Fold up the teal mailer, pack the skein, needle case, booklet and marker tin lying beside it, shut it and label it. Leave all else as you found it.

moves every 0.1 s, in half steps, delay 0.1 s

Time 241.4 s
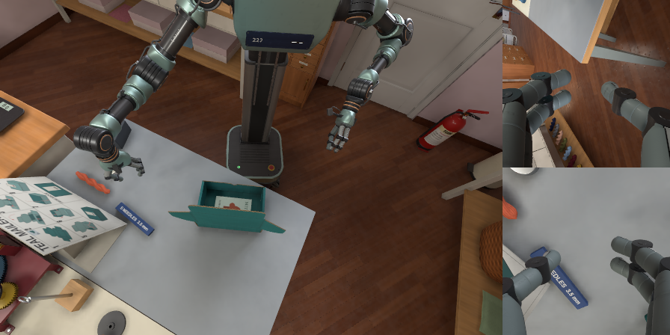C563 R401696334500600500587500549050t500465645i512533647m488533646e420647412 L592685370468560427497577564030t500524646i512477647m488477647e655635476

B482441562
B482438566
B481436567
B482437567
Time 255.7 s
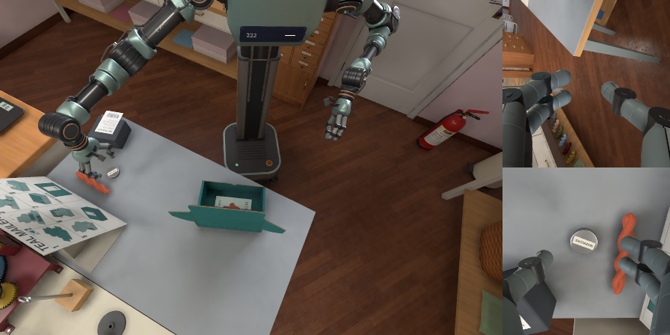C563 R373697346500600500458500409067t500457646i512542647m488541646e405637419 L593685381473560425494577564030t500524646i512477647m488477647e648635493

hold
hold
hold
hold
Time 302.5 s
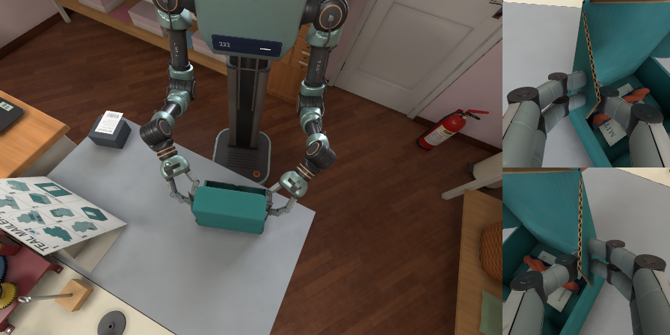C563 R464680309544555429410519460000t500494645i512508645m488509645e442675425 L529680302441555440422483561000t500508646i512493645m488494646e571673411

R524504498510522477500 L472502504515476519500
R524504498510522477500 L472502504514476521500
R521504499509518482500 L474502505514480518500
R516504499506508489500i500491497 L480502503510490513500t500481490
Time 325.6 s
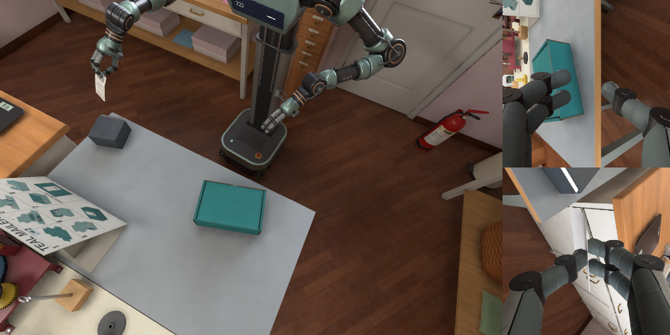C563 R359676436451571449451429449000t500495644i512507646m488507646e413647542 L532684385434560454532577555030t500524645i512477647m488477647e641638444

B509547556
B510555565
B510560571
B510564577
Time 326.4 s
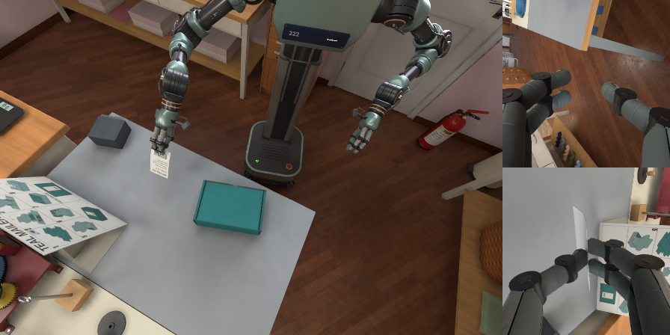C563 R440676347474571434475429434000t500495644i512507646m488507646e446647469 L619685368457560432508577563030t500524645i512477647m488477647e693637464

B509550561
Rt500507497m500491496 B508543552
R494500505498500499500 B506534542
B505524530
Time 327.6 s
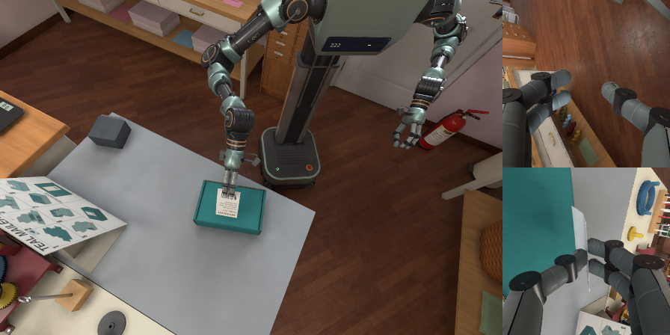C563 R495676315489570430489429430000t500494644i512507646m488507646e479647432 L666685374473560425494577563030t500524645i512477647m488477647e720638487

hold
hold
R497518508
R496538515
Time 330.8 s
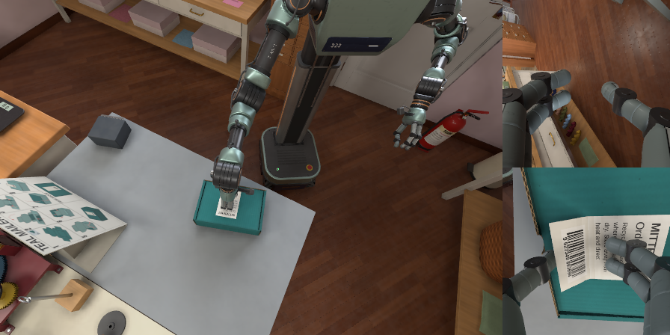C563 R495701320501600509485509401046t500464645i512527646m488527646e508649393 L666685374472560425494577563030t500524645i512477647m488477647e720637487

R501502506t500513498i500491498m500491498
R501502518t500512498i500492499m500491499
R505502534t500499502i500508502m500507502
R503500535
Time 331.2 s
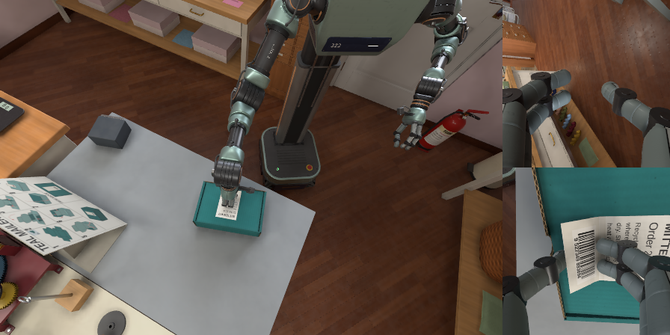C563 R495702322501600509485509401023t500477643i512517644m488518644e507650394 L666685374472560425494577563030t500524645i512477647m488477647e720637487

R501498521t500492503i500512502m500511502
Ri500510502m500510502
Rt500499500i500508501m500507501
Rm500506501
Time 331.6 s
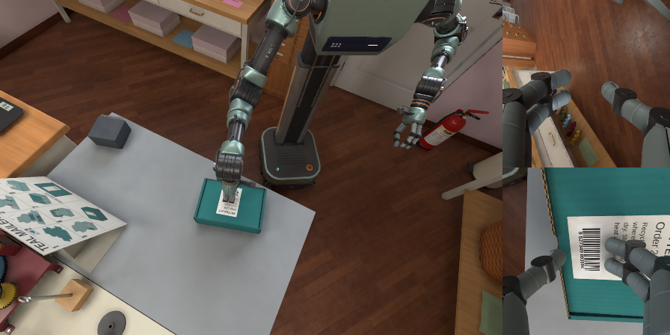C563 R496701326501600508485508401040t500470646i512527646m488527646e505653399 L666684375472560425494577563030t500524645i512477647m488477647e720637487

R500500500i500506501m500506501
hold
Ri500504501
Ri500503501m500503501
hold
R499502504i500502501m500502501
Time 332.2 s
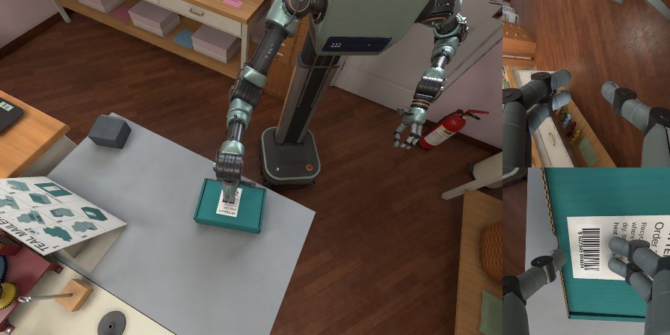C563 R496701326501600508485508401042t500471646i512530647m488530647e505653399 L666685374473560425494577563030t500524645i512477647m488477647e720638487

R499504514i500501501m500501501
R501506526t500502500m500499500
R504508538t500505499i500495499m500495499
R503508532t500509498i500492498m500492498 L500498503
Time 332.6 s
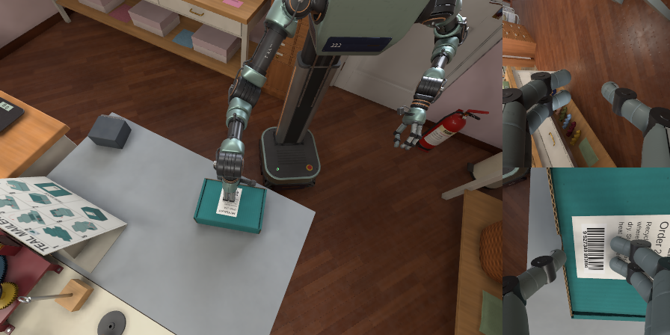C563 R496701327501600507485508401044t500471646i512532647m488532647e504654401 L666685374472560425494577563030t500524645i512477647m488477647e720637487

R497506500501500498500t500499500i500495500m500498500
R493504467500500500500
R493504450497500500500i500501501
R494504445i500503501
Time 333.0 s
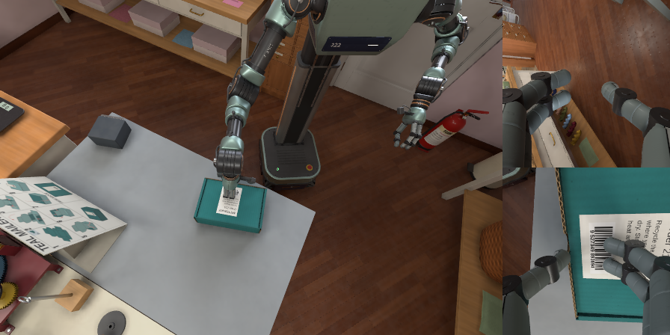C563 R496701328501600507485507401034t500474645i512525646m488525646e504654402 L666684375472560425494577563030t500524645i512477647m488477647e721637487

R491504446497500500500m500505501
R491506446497500500500i500505502m500506502
R490506447496500502500i500506502m500507502
R493506452i500508502m500508502
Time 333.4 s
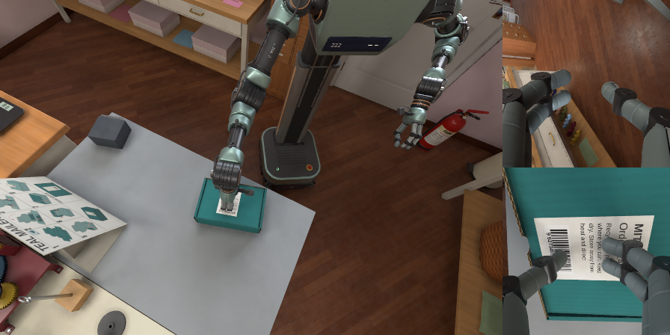C563 R494701317501600505485505401034t500472645i512523646m488523645e509648391 L666685374472560425494577563030t500524645i512477647m488477647e720637487

R496508472497500500500i500509502m500509502
R497508490m500509502
Ri500510502m500509502
Ri500510502m500509502
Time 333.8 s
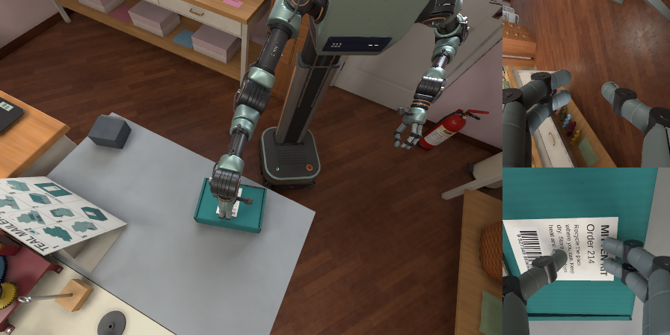C563 R494701310500600503485503401036t500472645i512524646m488525646e511643386 L666685374472560425494577563030t500524645i512477647m488477647e720637487

Ri500510502m500509502
Rm500509502
Ri500509502m500509502 L497498498
hold
Rm500509502
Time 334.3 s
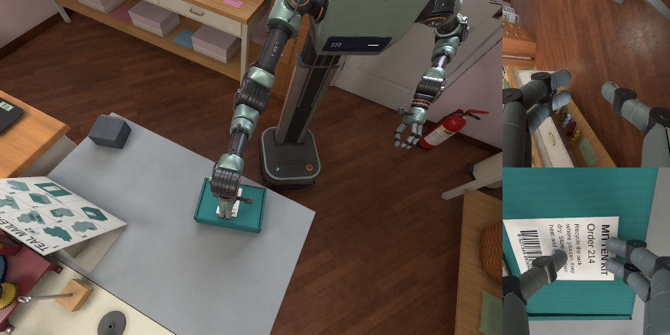C563 R494701310500600503485503401038t500472645i512527646m488527646e511643386 L666685374472560425494577563030t500524645i512477647m488477647e720637487

hold
Ri500508502
Rt500498500i500510502m500510502 Lt500502500i500498500m500499500
R496492505496500499500t500496500i500512502m500512502 Lt500510500i500490500m500490500
R494468511486500502500 Lt500518500i500482500m500482500
R490448520480500503500t500497500i500503500m500504500 Lt500517500i500483500m500483500
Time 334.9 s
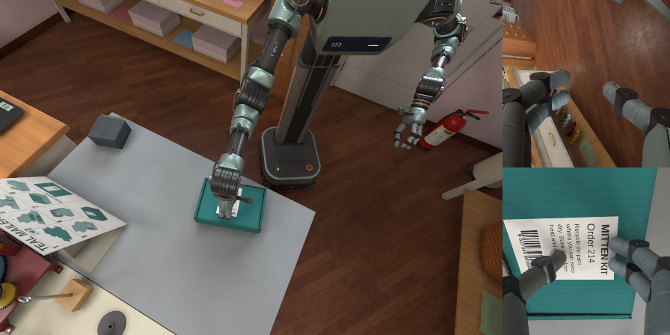C563 R494700310500600501485501401047t500470645i512534648m488534648e510644387 L666685374472560425494577563036t500527646i512474647m488474647e720638487

R475446546486500502500t500495500i500499498m500499498
R453454572t500494500
R441464584t500492500i500502499m500502499
R435466586503500500500t500496500i500501500m500501500
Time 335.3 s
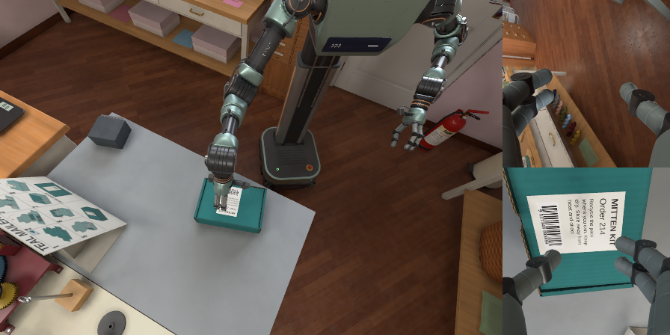C563 R488690318498600491485491402055t500465645i512536647m488537647e498649401 L666684374472560425494577563068t500544646i512458647m488458647e720638487

R435466586t500493500i500507500m500507500
R436464584506500499500t500498500i500503500m500502500
R442466579506500499500t500491500i500509500m500509500
R451470568506500499500
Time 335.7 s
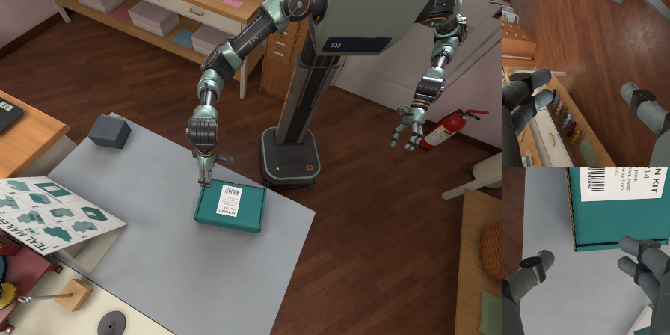C563 R475684336498600493485493401066t500458645i512541647m488541647e478640419 L666684374472560425494577563069t500544646i512457647m488458647e720638487

R459474557
R476482535503500500500 L502500501
hold
hold
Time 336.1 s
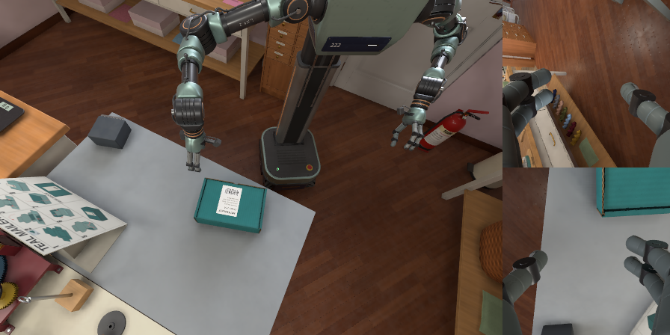C563 R466679348497600496485496401079t500451646i512547647m488547647e465619430 L666684374473560425494577563069t500544646i512457647m488458647e720638487

hold
hold
hold
L501498506
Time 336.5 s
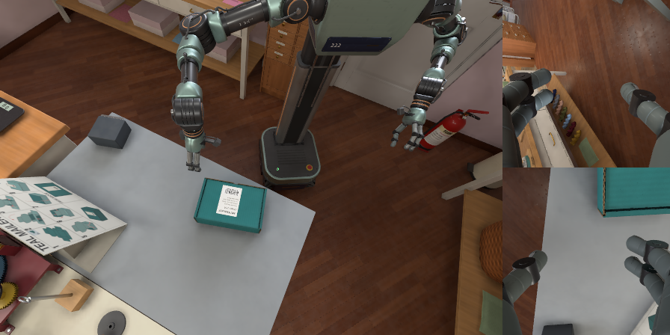C563 R466679348498600496485496401079t500451645i512547647m488548647e465620430 L666685374473560425494577563069t500544646i512457647m488458647e720638487

L502498507
hold
hold
R500498503
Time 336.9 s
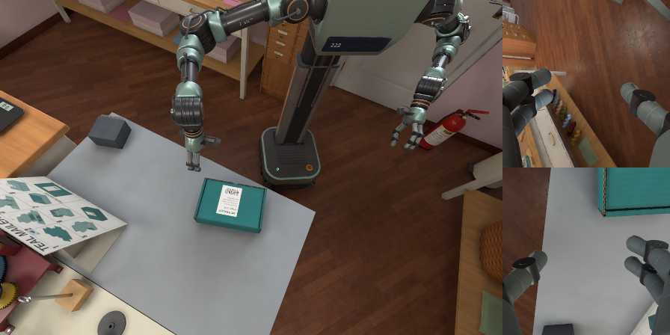C563 R466679348498600496485496401079t500451645i512547647m488548647e465620430 L666684375472560425494577563069t500544646i512457647m488458647e721636487

hold
hold
hold
hold
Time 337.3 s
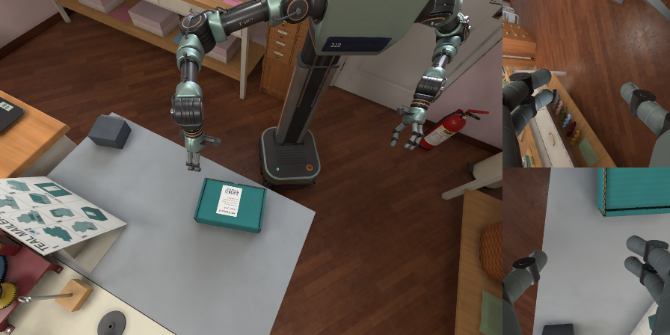C563 R466679348498600496485496401079t500451645i512547647m488548647e465619430 L666684375473560425494577563069t500544646i512457647m488458647e721636487

hold
hold
hold
hold
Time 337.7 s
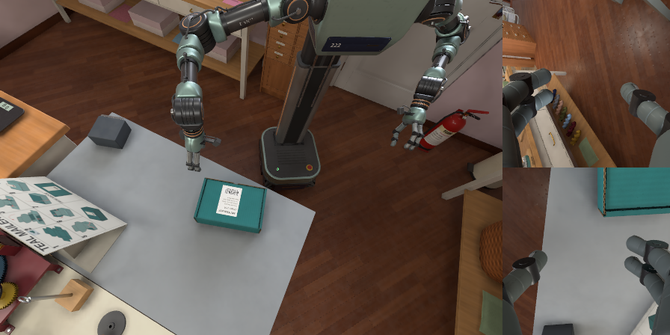C563 R466679348498600496485496401079t500451645i512547647m488548647e465619430 L666684375473560425494577563069t500544646i512457647m488458647e721636487

done
